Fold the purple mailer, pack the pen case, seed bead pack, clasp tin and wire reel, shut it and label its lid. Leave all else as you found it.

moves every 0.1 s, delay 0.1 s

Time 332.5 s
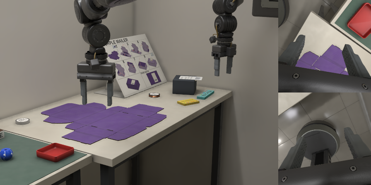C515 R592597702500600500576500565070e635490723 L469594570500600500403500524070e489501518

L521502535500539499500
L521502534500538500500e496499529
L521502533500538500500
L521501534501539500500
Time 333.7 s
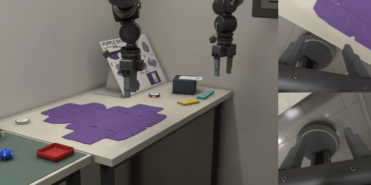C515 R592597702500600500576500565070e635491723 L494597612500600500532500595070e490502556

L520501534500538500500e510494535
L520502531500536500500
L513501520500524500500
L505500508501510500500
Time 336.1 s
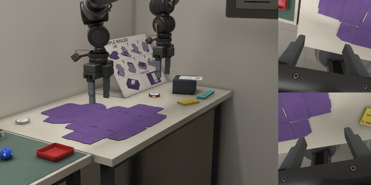C515 R519598694500600500547500588070e553491729 L464598591500600500547500588070e476500538

B514501521
R504499501 L503498501 B507500506
R505499502 L504497502 B512500495
B525500487
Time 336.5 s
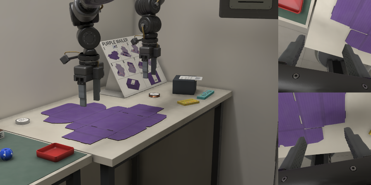C515 R512597693500600500544500590070e544491730 L460597588500600500545500589070e473500536

B539500480
B547499475
L492505503 B550499473
B547499476
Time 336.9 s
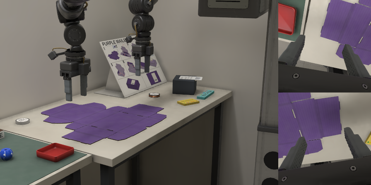C515 R500598706500600500550500587070e535491740 L440598605500600500551500586070e451500552

B539499481
B525500487
L506497496 B510500495
hold
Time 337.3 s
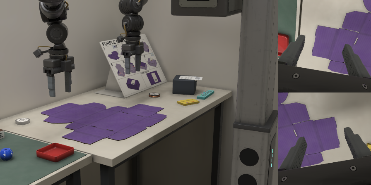C515 R493598715500600500554500584070e531491747 L430598617500600500554500584070e439500562

hold
hold
hold
hold
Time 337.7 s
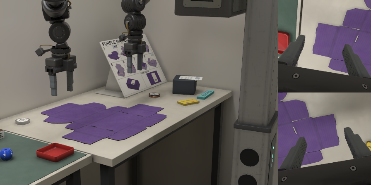C515 R495597714500600500554500584070e531491747 L432597615500600500554500584070e439500562

hold
hold
hold
hold
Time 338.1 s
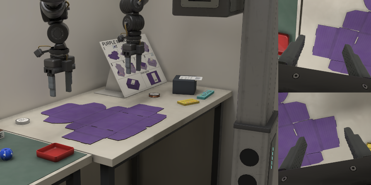C515 R494598714500600500554500584070e530491747 L431597615500600500554500584070e439500562

hold
R493517500500500500460 L498517508500500500460
R488533499500500500460 L498532514500500500460
R487541498500500500460 L499541517500500500460
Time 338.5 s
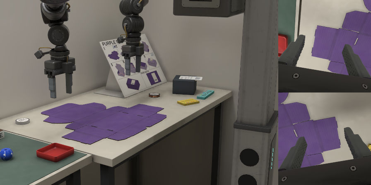C515 R492604714500600500554500584065e528495744 L431603618500600500554500584058e440504566

R486540499500500500460 L499540517500500500460
R487541498500500500460 L499541516500500500460
R488540497500500500464 L500540515500500500470
R490540496 L501540514
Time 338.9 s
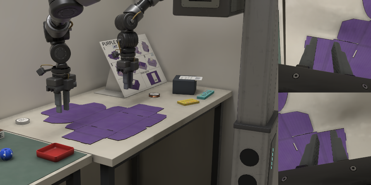C515 R487620713501600500554500584007e524508736 L430620624501600500554500584013e447515578

R491538496 L501539512
R494532496 L501533508
R497524497 L502524505
R498517497 L502518503
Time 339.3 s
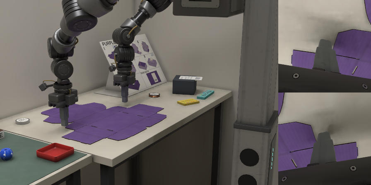C515 R484633712501600500554500584000e522516730 L431633628501600500554500584000e454523586

R499514497 L502515502
R499508499
L500503500
hold
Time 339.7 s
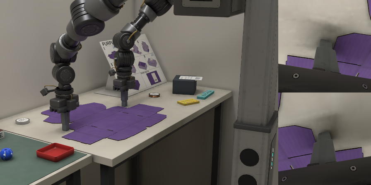C515 R484637711500600500554500584000e521521726 L431637628500600500554500584000e459528591

hold
R500504499 L501504500
R499504498 L502504501
R498504496 L503504503
R497504494 L505504505
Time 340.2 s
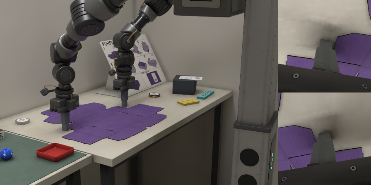C515 R484637711500600500554500584000e521521726 L431637628500600500554500584000e459527591

R495504491 L506504507
R494504489 L507504509501500499500
R493499488 L507499509
R494493491498500501500 L506493508
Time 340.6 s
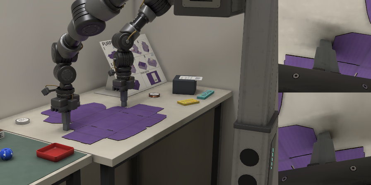C515 R483637709501600501554499584000e520521724 L432637630499600499554501584000e459528592

R495485493 L504485507
R494478490 L507478510
R492476485 L510476514
R489477481 L513477519
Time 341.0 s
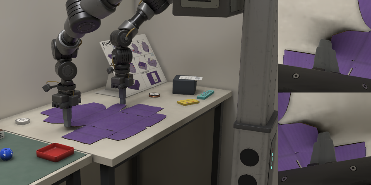C515 R482632708501600501554498584000e519518726 L433632631499600498554502584000e456524589

R484483475 L517483525
R481490470 L520490530503500498500
R479498466494499503500 L522499533505500496500
R481504472492500505500 L517505527507500495500
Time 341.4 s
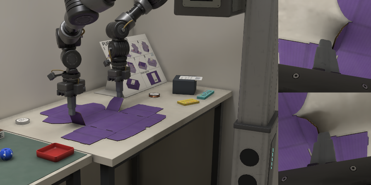C515 R477624699500600500553500585000e515514723 L440624640500600500554500584000e456520593

R483505476490500507500 L515505526511500494500
R486508477488500508500 L515507522512500493500
R488511479487500509500 L514511519513500492500
R489515482488500508500 L512515518513500492500
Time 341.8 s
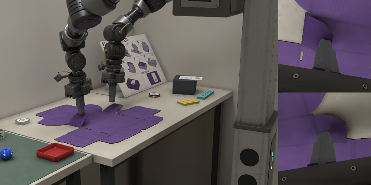C515 R470627689491599485553517583000e517519723 L445627650509599514553483583000e458524593

R490519485489500507500 L510520516511500493500
R491520488491500506500 L508520514509500494500
R495513493495500504500 L505513509506500496500
R499503498 L503503502502500499500
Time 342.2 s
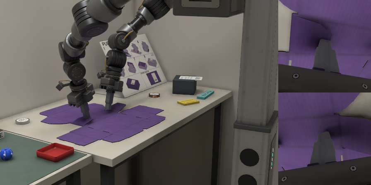C515 R466634683483595473551532580000e520525721 L449633656517595527551468580000e462529594

R504490505504500498500 L498494494496500503500
R508482513508500495500 L492485487492500505500
R510479519511500493500 L486479481489500507500
R514482522512500492500 L486482477488500508500
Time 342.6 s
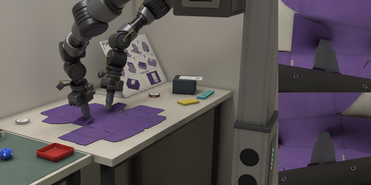C515 R468630686486597478551526582000e519520724 L447630653514596522552473581000e458526592

R516487523512500492500e489481500 L485487476487500508500
R517492524512500492500 L485492476488500508500
R516497524510500493500 L485497476490500506500
R514498522508500495500 L486498477492499504500
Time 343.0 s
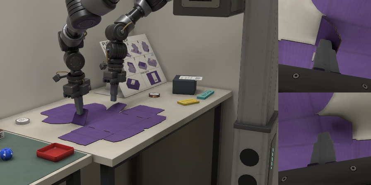C515 R474625695496600494553507584000e516514724 L441625644503600506553493584000e455521592

R508485513 L491485485495490502500
R501470499501500498500 L499470495498480501500
R494471482497500494500 L507469501500475501500
R490484471495500491500 L513479502500474500500
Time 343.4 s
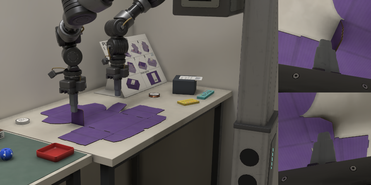C515 R477618699501600499553500585000e514509725 L439617639500600501537500593000e451517587

R491494476495500493500 L516489503500474499500
L515493504500475499500
L511496504499484500500
L506498503499493500500
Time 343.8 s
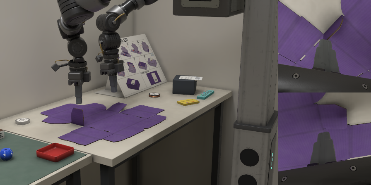C515 R474615691509599494553500585000e510509720 L444613640500600501507499600000e451518585

L502499501500499500500
L500500499
hold
hold
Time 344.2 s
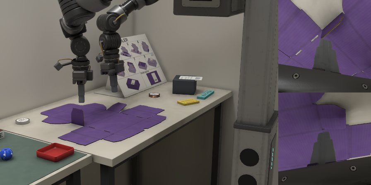C515 R474615692508599494553501585000e510509720 L445612641500600500501500600000e451519586

R500500500
R500500500 L501500500
hold
hold
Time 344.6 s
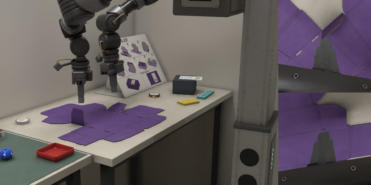C515 R474615692508599494553501585000e510509720 L445612640500600500501500600000e451519585

hold
R500500493501503499540 L517500493500487500540e498504492
R500500488501505499500 L536500488500475500540e497507484
R500501489 L547501484500469500540e497505486
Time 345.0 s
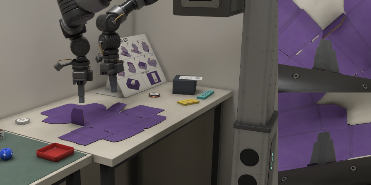C515 R474615690509599494555500583007e509509718 L449613639500600500490500599000e451520582

R501502494 L547501484500468500540e497499493
R501505499 L546503484499467499540e500502497
R500506501 L544508486499469499540e503507499
R500507501 L542519488500473499540e508515501
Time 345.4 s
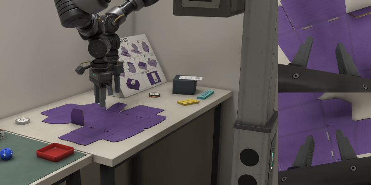C515 R474617688509599494557499582040e509511717 L468613633500600500448500585057e450521580

R500507500 L540529489501476500540e514524500
R500508500 L538536490501478501528
R500509499 L535538491501480501500
R501510499 L524535494500487500500e521532494
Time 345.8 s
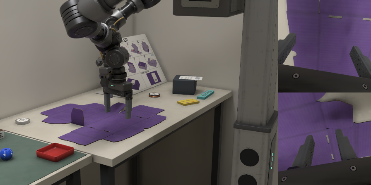C515 R474620688509599494557499582040e509513715 L484626628499600501423499563107e458533580

R500510500 L512529497500494500500
R500510500 L504523500
R500509500 L501517500
R500507500 L500510500
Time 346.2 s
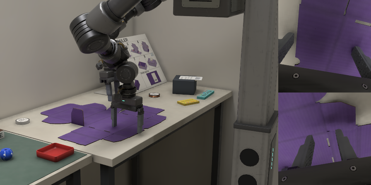C515 R474624688509599494557500582040e509516713 L489636627498600501417498556107e462539579

R500497500 L500502499
R500494500
L500500500
hold
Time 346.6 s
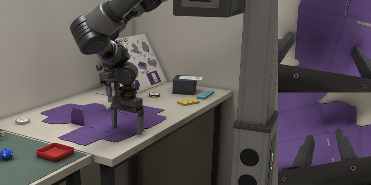C515 R474623688509599494557500582040e509515714 L489636627498600501418498557107e462540578

hold
R507502512501500501460 L500501500
R514503524502500503500 L500502500
R518504531502500504500 L500503500
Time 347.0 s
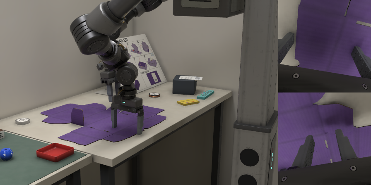C515 R475624691508600495557499582038e510515715 L489636627499600501418498557107e462540578

R518505531502500504500 L500504500
R518506531503500504500 L500505500
R516507529503499504500
R511514521502499503500 L500506500
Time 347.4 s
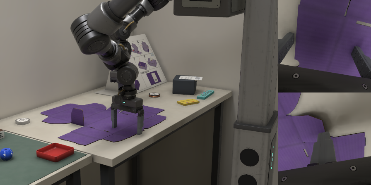C515 R484626704502600500557500582000e520515729 L489636627498600501418498557107e462540578

R505521512 L500507500
R502522504
R500518501
R498513498
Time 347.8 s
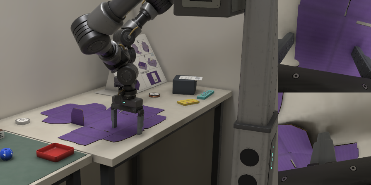C515 R485633708500600500556500583000e522519729 L489636627498600501418498557107e462540578

R497510497
R496506496
R495503495
R494501494
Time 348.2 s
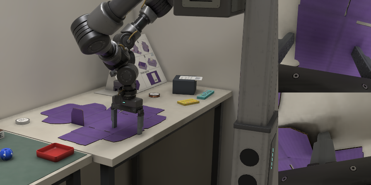C515 R485637706500600500556499583000e521522725 L489636627498600501418498557107e462540579

R494500494
R496496496
R497491497
R496484497
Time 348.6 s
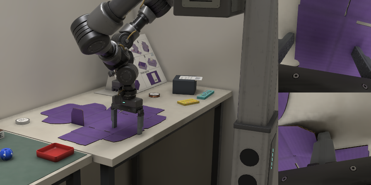C515 R483636704500600500556500583000e520522724 L489636627498600501418498557107e462540579

R495480495
R493478492e494483504
R491479488e491485499
R486483482e488489492
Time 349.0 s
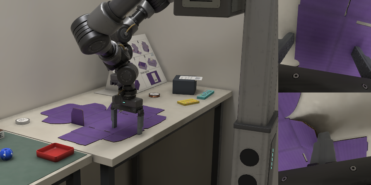C515 R481627701500600500556500583000e519517726 L489636627498600501418498557107e462540578

R483489478499500500500e487495486
R481496475496500502500e490500487
R482502476493500504500
R484507477491500506500
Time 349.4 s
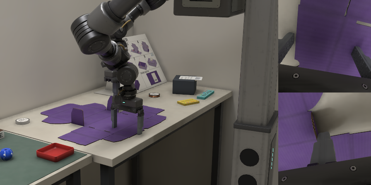C515 R474624691497600496556505582000e514515722 L489636627498600501418498557107e462540579

R484510478489500508500
R485514480487500509500
R487517483487500509500
R488519486489500508500
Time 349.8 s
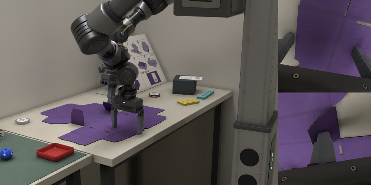C515 R468629683486597479555525580000e518521722 L489636627498600501418498557107e462540578

R490519488491500506500
R494513492
R498504498
R503492506504500498500
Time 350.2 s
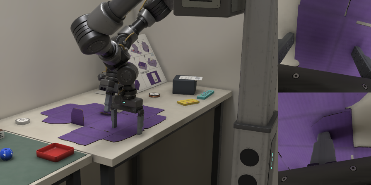C515 R466634679481594472553534578000e520526720 L489636627498600501418498557107e462540578

R508483513508500495500
R512480519510500492500
R514482522512500491500
R515488524512500491500
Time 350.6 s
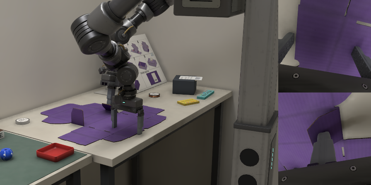C515 R471626686489598484555519581000e517519723 L489636627498600501418498557107e462540579

R515493524512500492500
R516498525510500493500
R515498523508500494500
R509485513
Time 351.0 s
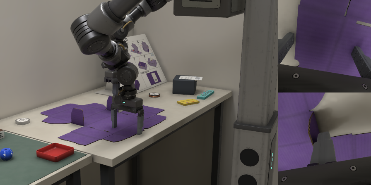C515 R476624694498600498556503583000e516516723 L489636627498600501418498557107e462540579

R500471500501500498500e494478506
R491473483497500495500
R487484472494500491500
R490494478495500492500
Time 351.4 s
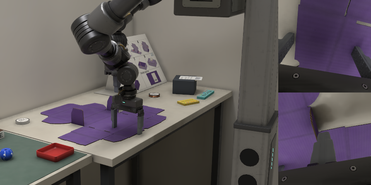C515 R475615690505600496556500583000e511509721 L489636627498600501418498557107e462540578

R495499491
hold
R500501501
hold
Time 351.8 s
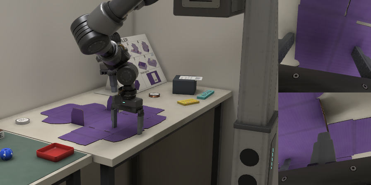C515 R474614688509599494556500583000e510509719 L489636627498600501418498557107e462540578

hold
hold
R498501501
hold
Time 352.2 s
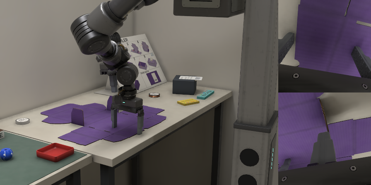C515 R474614688509599494556500583000e510509718 L489636627498600501418498557107e462540579

hold
hold
R499502500500500500540
R499504500
R499505501
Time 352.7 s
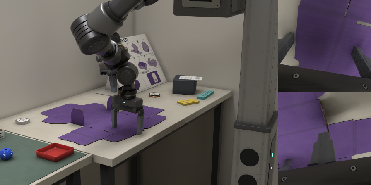C515 R474615688509599494556500583009e510510718 L489636627498600501418498557107e462540579

R499506501
R499506501
R499507500
R499507500
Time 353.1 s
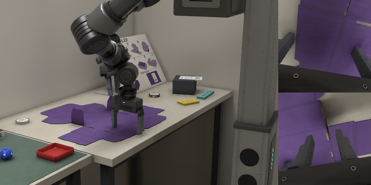C515 R474617688509599494556500583040e510511717 L489636627498600501418498557107e462540579

R499508501
R499509501
R500510501
R500511501
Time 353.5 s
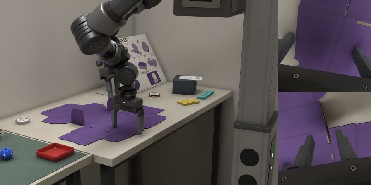C515 R474620688509599494556500583040e510513716 L489636627498600501418498557107e462540579

R499511501
R499511500
R499509500
R499507500
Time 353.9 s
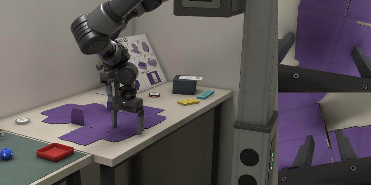C515 R474624688509599494556500583040e510516714 L489636627498600501418498557107e462540579

R499505501
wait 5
R500501501
hold
hold
